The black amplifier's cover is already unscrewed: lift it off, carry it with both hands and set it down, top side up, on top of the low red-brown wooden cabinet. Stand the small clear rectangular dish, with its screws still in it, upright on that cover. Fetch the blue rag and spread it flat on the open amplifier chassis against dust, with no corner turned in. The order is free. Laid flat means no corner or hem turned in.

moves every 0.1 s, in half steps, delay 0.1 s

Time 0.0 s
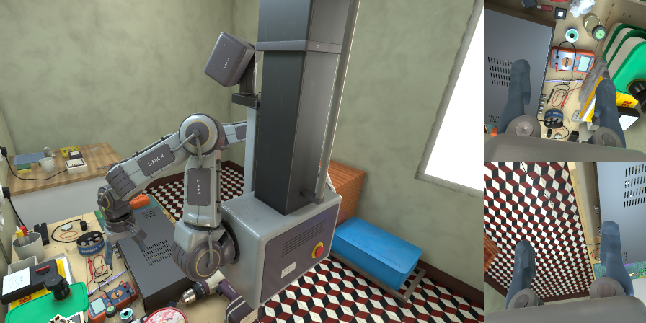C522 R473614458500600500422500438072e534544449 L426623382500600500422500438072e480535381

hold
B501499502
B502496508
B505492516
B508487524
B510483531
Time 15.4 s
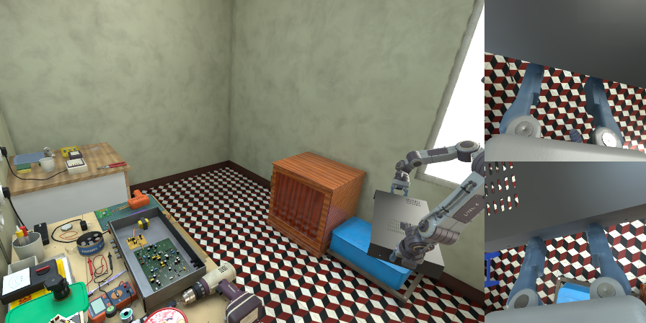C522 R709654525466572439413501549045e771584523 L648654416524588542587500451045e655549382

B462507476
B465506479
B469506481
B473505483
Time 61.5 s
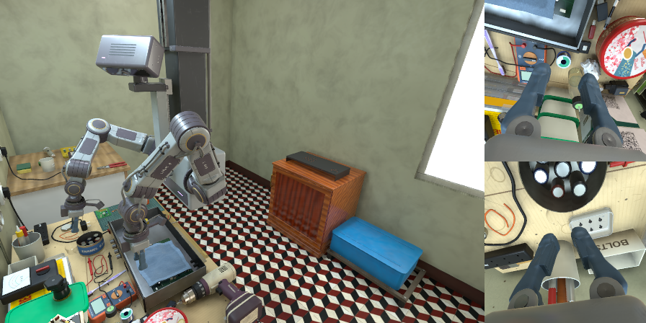C522 R338660452484598487562500422015e348573506 L429642394500600500562500422032e469540403

hold
hold
R496506495
R489514491
R476528481500498500500
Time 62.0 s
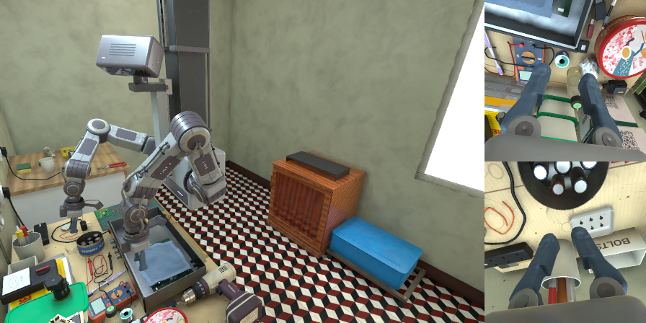C522 R338660451484598487562500422015e348573506 L429642394500600500562500422032e468540403

R465540472
R453552464498496501500
R446560459498496501500
R446564459
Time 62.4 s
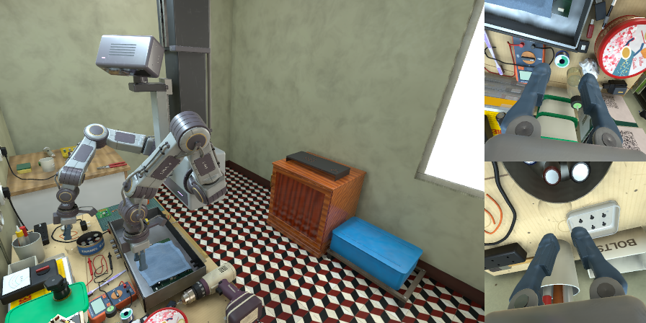C522 R331668446484598487564500423015e348579499 L429642394500600500562500422032e468540403

R452562463498496501500
R461558470
R472552480
R484546488
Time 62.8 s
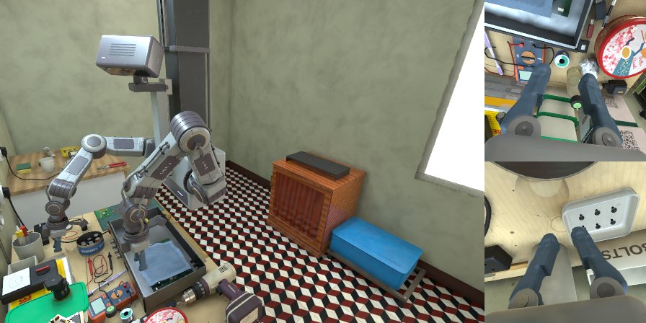C522 R324678441484598487565500424015e349588492 L429642394500600500562500422032e468540403

R491538492
R496528495
R497520497
hold
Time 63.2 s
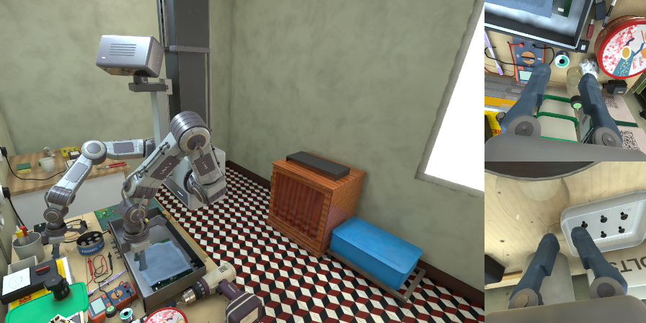C522 R323683440484598486565500424015e350592490 L429642394500600500562500422032e468540403

hold
hold
hold
R500500500500500500485
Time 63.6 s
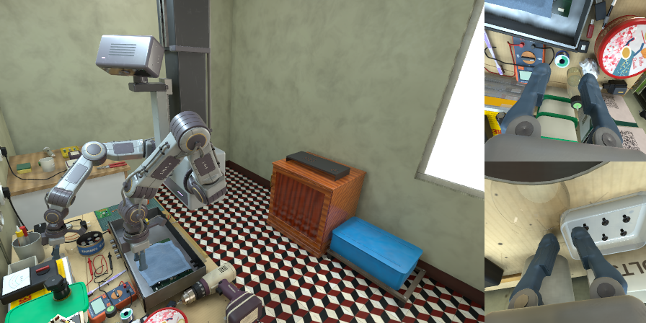C522 R323684440484598486565500424015e350592490 L429642394500600500562500422032e468540403

hold
hold
hold
hold
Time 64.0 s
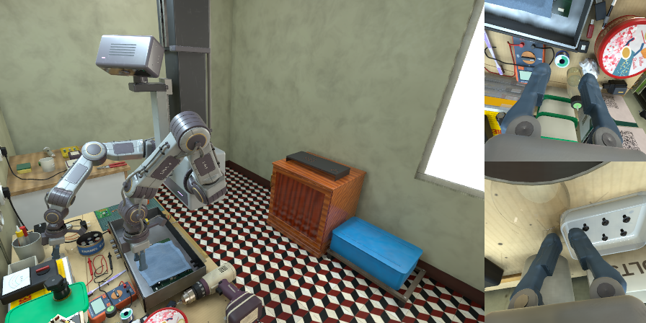C522 R323684440484598486565500424003e350592490 L429642394500600500562500422032e468540403

hold
hold
hold
hold
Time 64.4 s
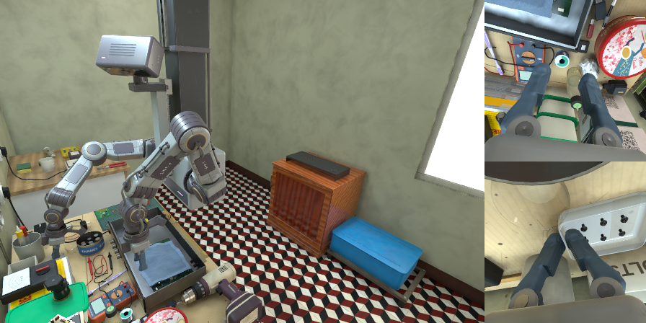C522 R323684440484598486565500424001e350592490 L429642394500600500562500422032e468540403

hold
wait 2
R500498500
R500494500
R500484500
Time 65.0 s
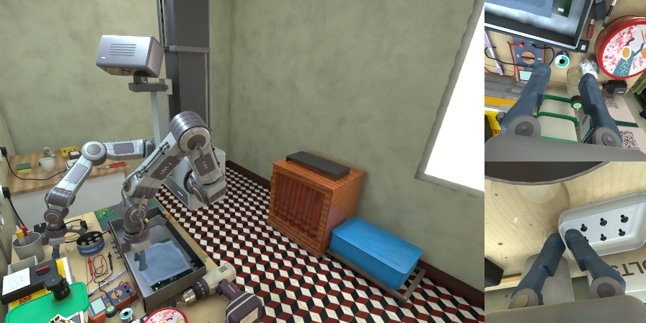C522 R323683440484598486565500424001e350592490 L429642394500600500562500422032e468540403

R501472502
R503458503
R508440506
R515424511
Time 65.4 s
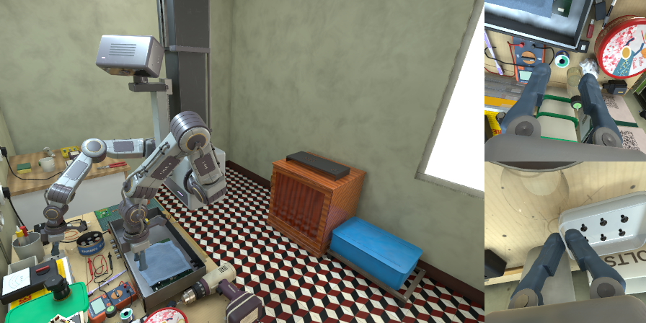C522 R323679440484598486565500424001e350590491 L429642394500600500562500422032e468540403

R523410517
R531404523
R543404529e501432547
R557410530502502499500
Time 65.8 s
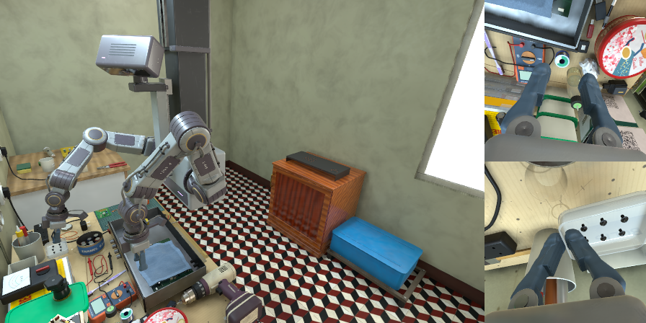C522 R328663444484598486565500424001e349576499 L429642394500600500562500422032e468540403

R573420532502504499500
R580432534
R581442533502504499500
R570454529
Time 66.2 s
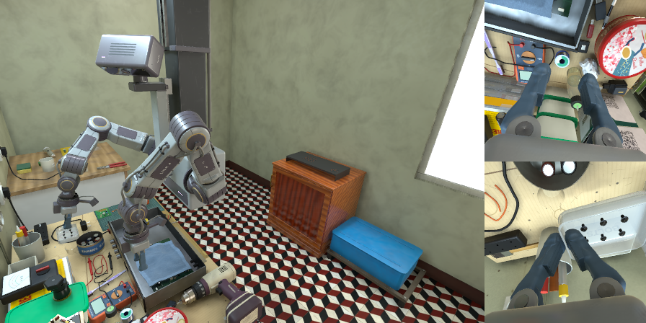C522 R338652448483598486564500423001e350569504 L429642394500600500562500422032e468540403

R554466522502504499500
R536478514
R521488509
hold
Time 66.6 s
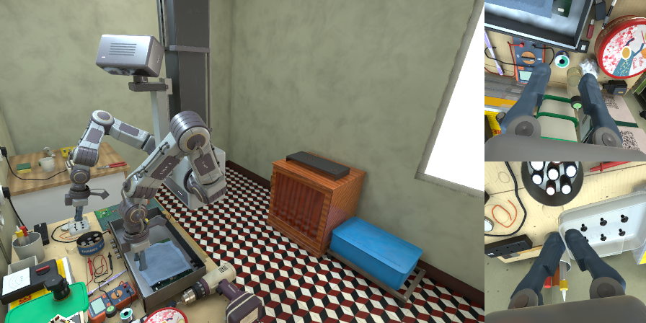C522 R346647451484598487562500422001e352564508 L429642394500600500562500422032e468540403

R504500502500500500500
hold
hold
hold
B499499497
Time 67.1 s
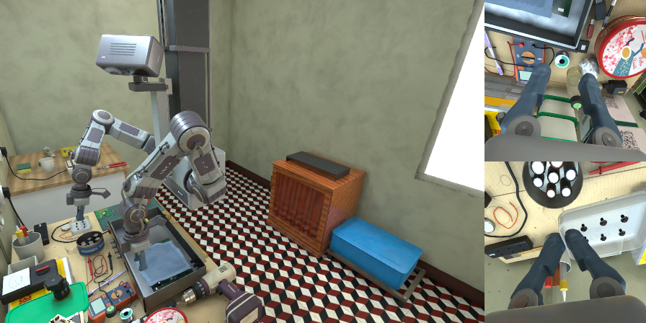C522 R347647452484598487562500422001e352564508 L429642394500600500562500422032e468540403

B496496491
B494493482
B491489474
B489486467
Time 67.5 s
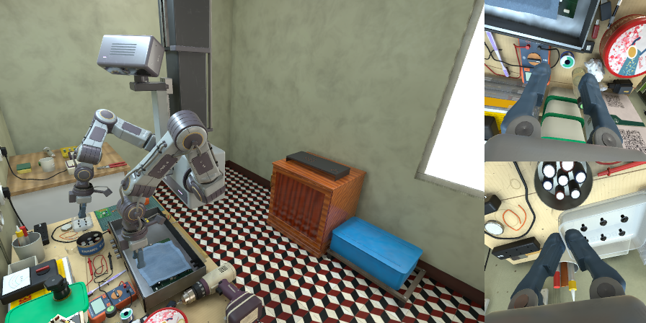C522 R346647460483598488559500419001e354564516 L425642398500600500558500419032e465540406

B486483461
B484481454
B481478447
B479476441
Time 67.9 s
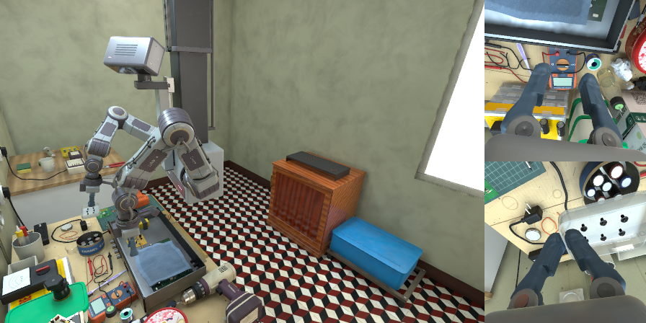C522 R344647484481598490547500412001e359564539 L415642412500600500547500412032e455540415

B477474435
B475472431
R500500500 B473470426
B472468423
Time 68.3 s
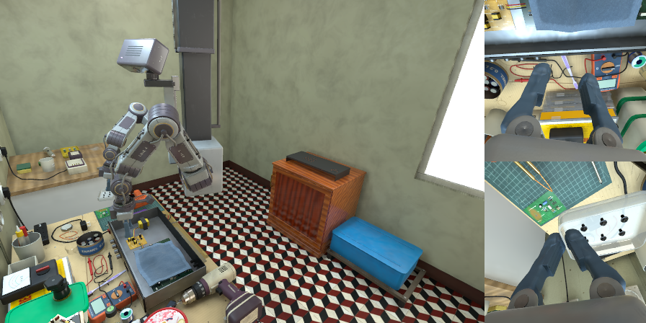C522 R347646520480598494529500404001e373564571 L402642436500600500529500404032e442540431

B471467419
B470466417
B469466415
B468466414
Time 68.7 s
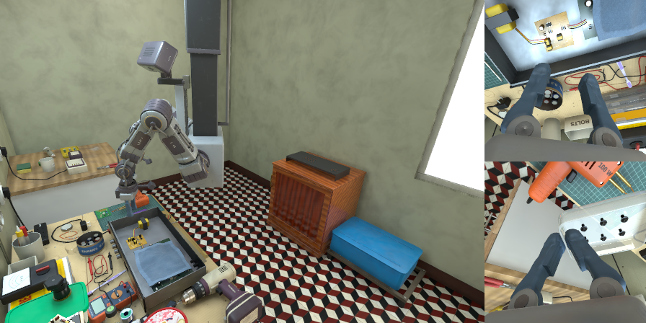C522 R360646563479598499505500400001e398564606 L394642468500600500505500400032e431540453

B468466413
B469465413
B469465414
B469466416
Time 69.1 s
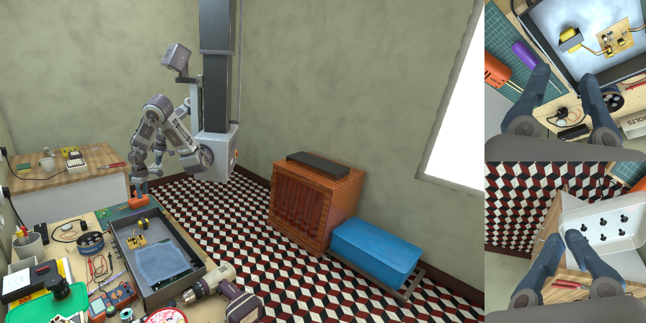C522 R382647598479598503483500401001e423564628 L393642498500600500483500402032e426540472

B470467419
B472469422
B473470425
B475471429
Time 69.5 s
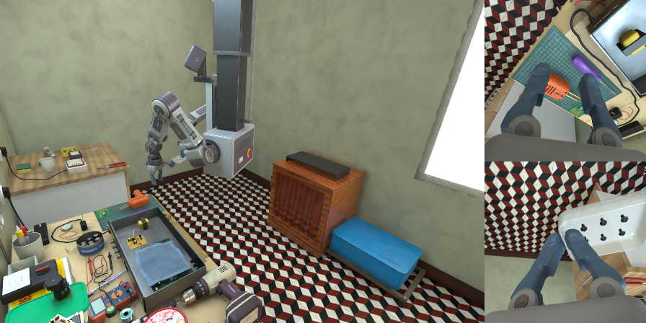C522 R416646632481598509458500409001e469564653 L401642533500600500458500409032e427540502

B477473434
B479475440
B480478446
B483480452
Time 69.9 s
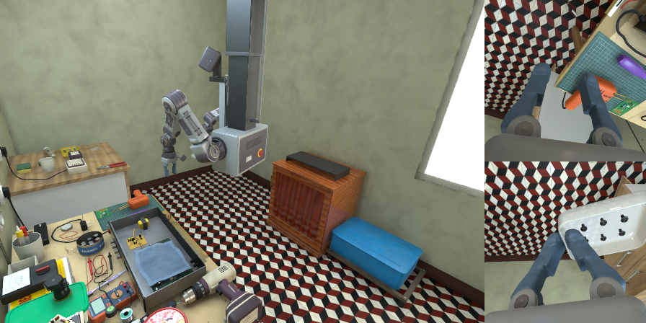C522 R441646648482598512444500417001e493564659 L410642553500600500444500417032e430540516

B485483458
B488486465
B491489473
B494491480
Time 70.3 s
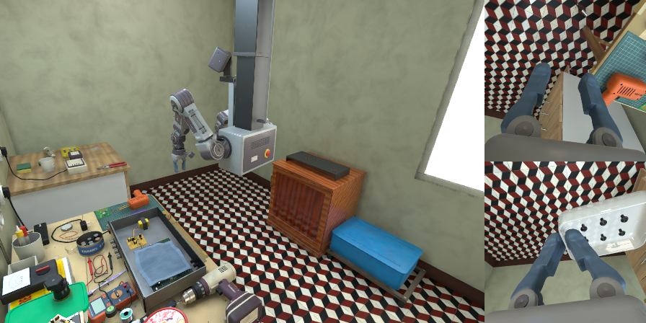C522 R462647657484598514434500425001e519564662 L420642566500600500434500425032e435540530

B496494488
B498498494
B501498495
B505496490
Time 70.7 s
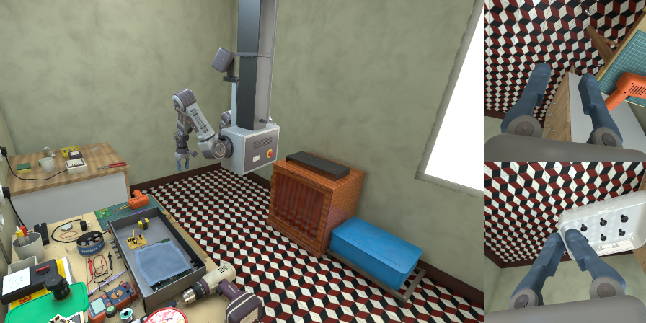C522 R466647659484598514432500427001e523564663 L421642569500600499432500427032e436540532

B508492481
B510488472
B512484465
B514482458
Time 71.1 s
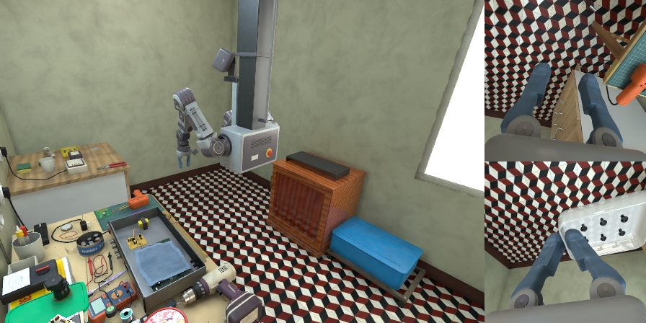C522 R472647667485598515428500431001e528564666 L422642580500600500427500431032e435540540

B517479451
B519476444
B521473439
B523471434
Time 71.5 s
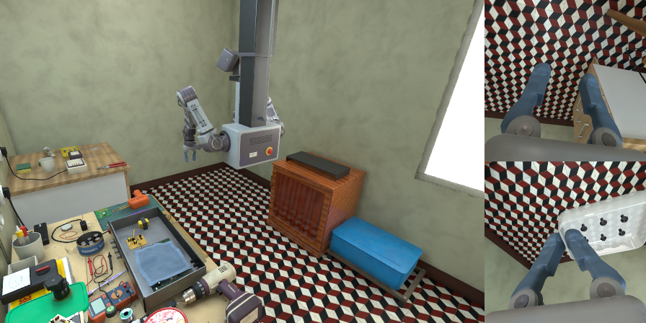C522 R492647686488598518417500444001e548564676 L428642609500600500417500445032e434540569

B524469429
B525466424
B527465420
B528464418
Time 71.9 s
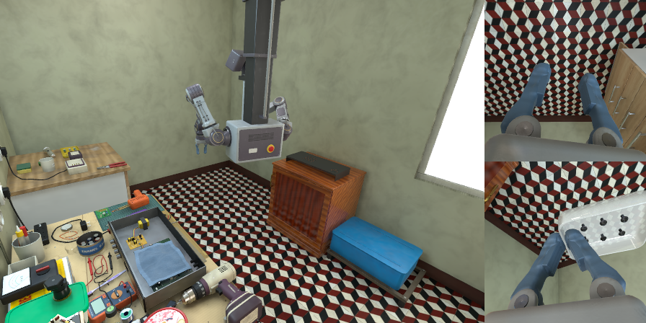C522 R522647705492598520407500464001e574564683 L442642644500600500407500464032e439540604

B528463416
B528462414
B529461413
B529461414
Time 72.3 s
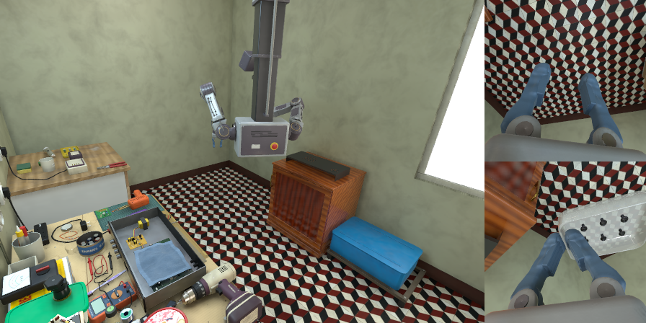C522 R560647719497598521401500488001e605564684 L467642679500600500401500488032e455540641

B528462415
B528463416
B527464418
B526465421
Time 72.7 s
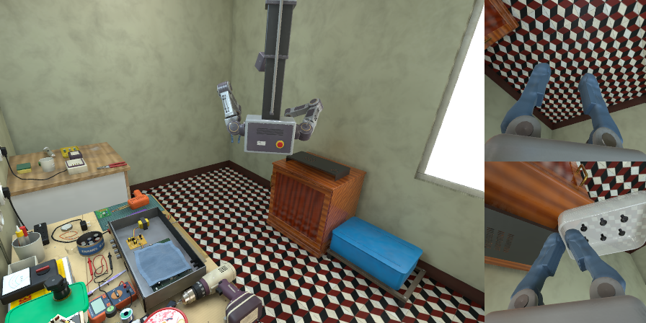C522 R600647722503598521401500513001e635564678 L500642706500600500401500513032e479540673

B525467425
B524469429
B523471434
B521474439
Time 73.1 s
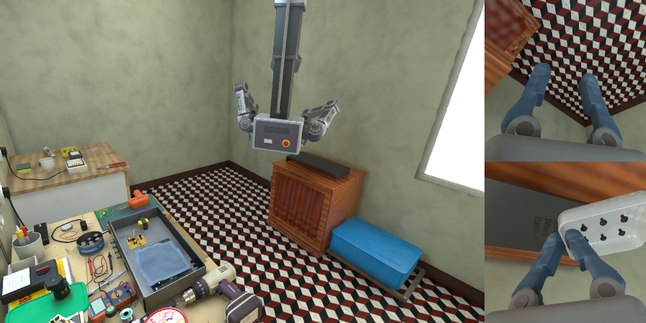C522 R633646717507598520406500533001e659564666 L533642723500600500406500534032e505540694

B519476445
B516479452
B514482459
B512486466
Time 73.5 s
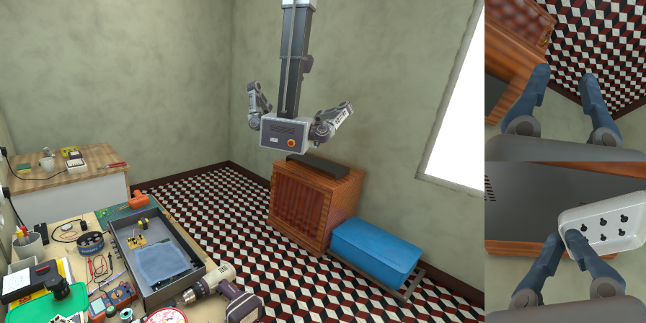C522 R654646711510598519411500545001e671564658 L555642729500600500411500546032e521540704

B510489474
B507492482
B504496489
hold
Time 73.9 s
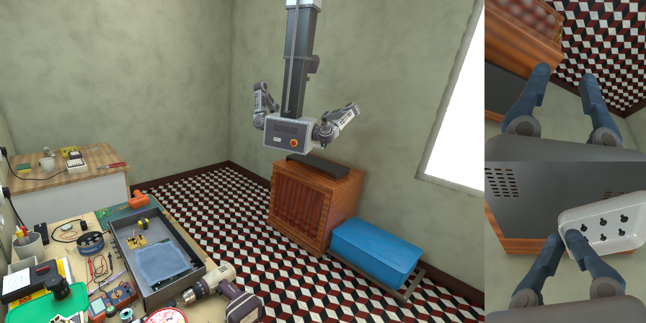C522 R665646706511598518414500552001e679564651 L568642732500600500415500552032e534540709

hold
hold
hold
hold
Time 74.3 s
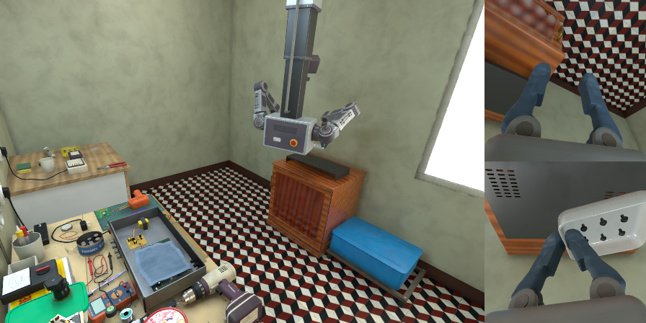C522 R664647706511598518415500552001e679564651 L567642732500600500415500552032e534540710

hold
R502508506500504500500
R505520515500506500500
R508540527500514500500
R511556540500520500500
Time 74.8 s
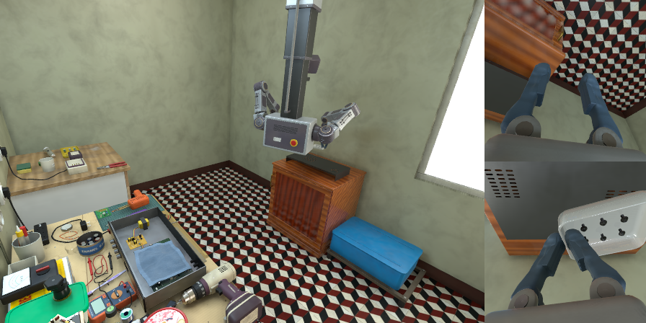C522 R665648707511598518416500554001e679564652 L567642732500600500415500552032e534540710

R518574554500526500500
R521588561500530500500
R521594564502530499500
R520594560502528499500
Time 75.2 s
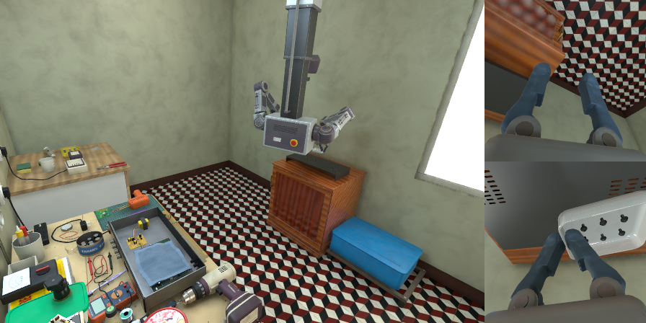C522 R668662717514598515425500567001e675574664 L567642732500600500415500552032e534540710

R515590548502524499500
R512582535503518500500
R507570520
R504558510
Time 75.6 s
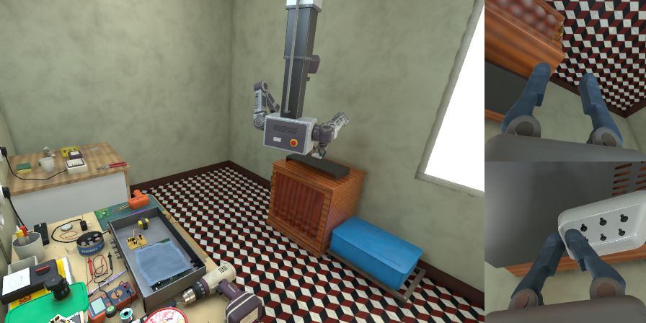C522 R670674723515598513433500574001e671583670 L567642732500600500415500552032e534540710

R503542503
R501530502
hold
hold
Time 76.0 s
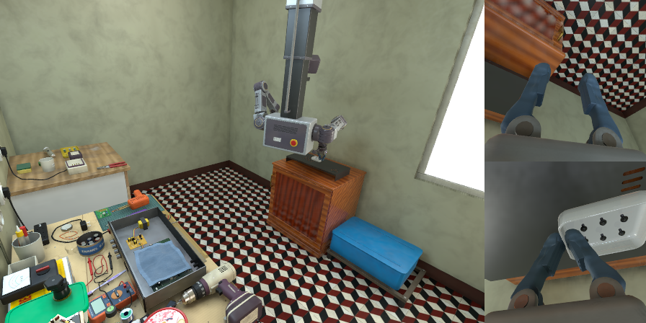C522 R670681724515598514434500575001e670590672 L567642732500600500415500552032e534540710

R500502500
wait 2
R500502500
R500506500
R500508500
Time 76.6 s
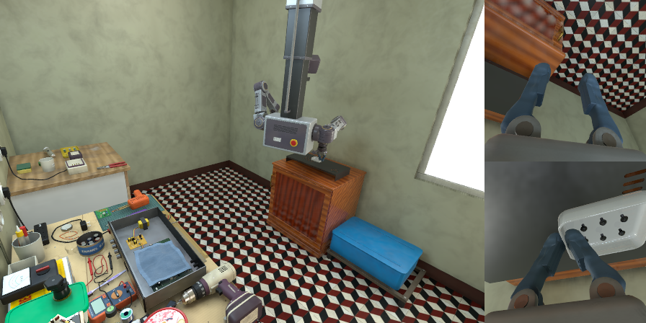C522 R670682724515598514434500575001e670590672 L567642732500600500415500552032e534540710

R500510500
R500512500
R500512500
R500512500
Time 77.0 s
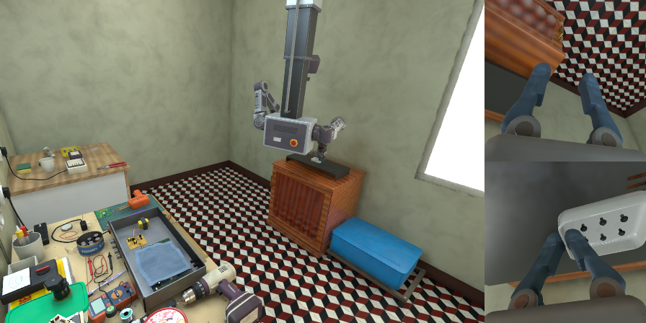C522 R670684724515598514434500575001e670591673 L567642732500600500415500552032e534540710

R500512500
R500500500
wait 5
R500500500500500500510
R500500500500500500508
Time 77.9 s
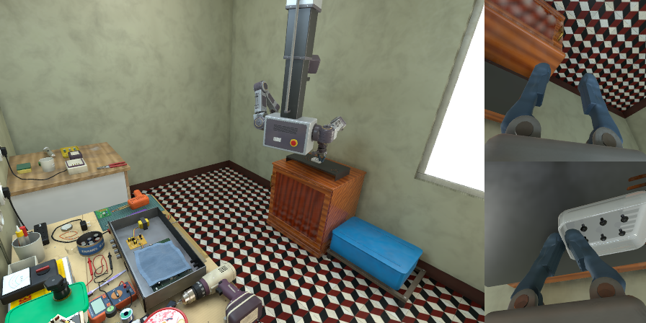C522 R670684724515598514434500575001e670591673 L567642732500600500415500552032e534540710

hold
hold
R500498500
R500492500
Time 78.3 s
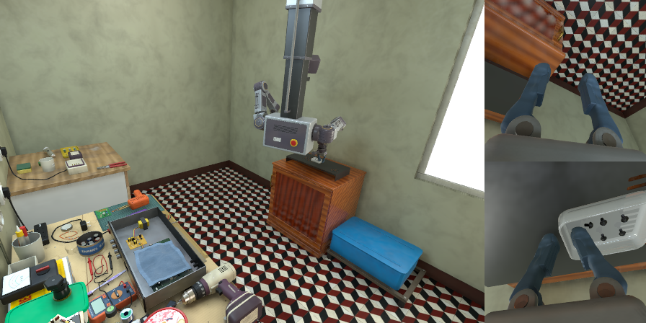C522 R670684724515598514434500575014e670591673 L567642732500600500415500552032e534540710

R499482498
R499468498
R492452494499500498505
R484434488
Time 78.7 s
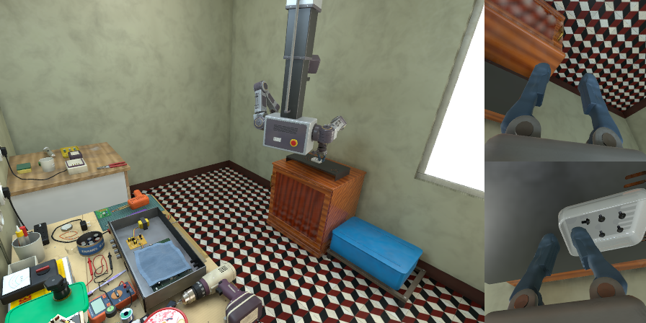C522 R670680724515598514434500575014e670588672 L567642732500600500415500552032e534540710

R472420477500500500513
R459408465
R451404455498502501509
R447408454
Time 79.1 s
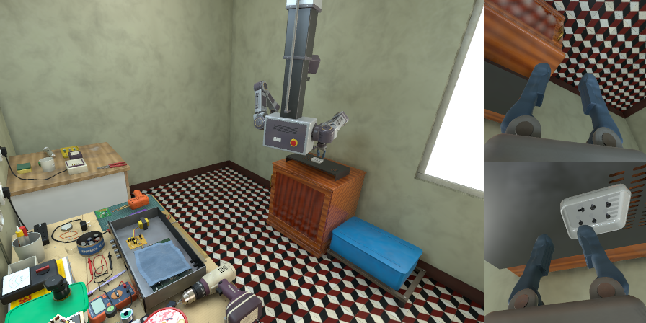C522 R665668720516598515434499575028e672577668 L567642732500600500415500552032e534540710

R452420457498500501505
R463440466
R475460477
hold
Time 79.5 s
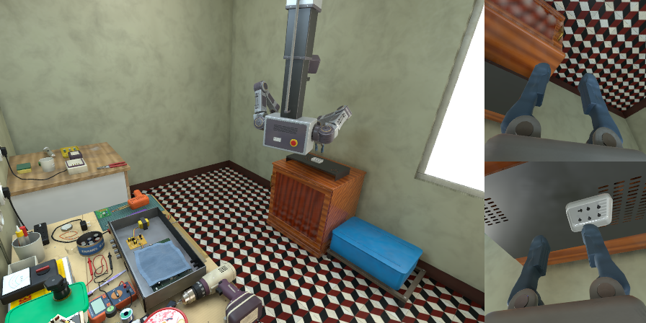C522 R658655713515598514434499575036e672569663 L567642732500600500415500552032e534540710

R493490495
hold
hold
hold
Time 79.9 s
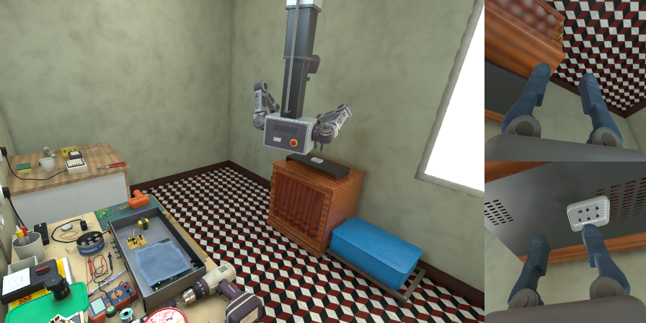C522 R657654712515598514434500575036e672568663 L567642732500600500415500552032e534540710

hold
hold
hold
hold
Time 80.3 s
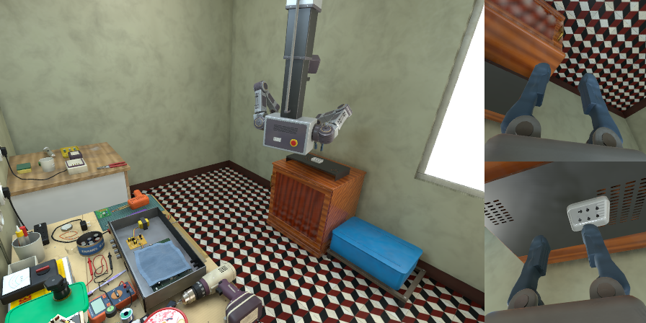C522 R657654712515598514434500575036e671568663 L567642732500600500415500552032e534540710

hold
hold
hold
hold
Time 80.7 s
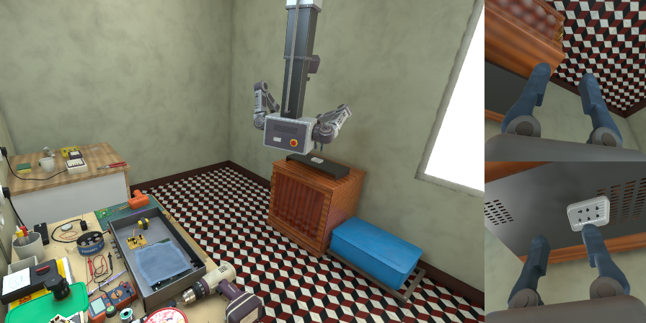C522 R657654712515598514434500575036e671568663 L567642732500600500415500552032e534540710

done
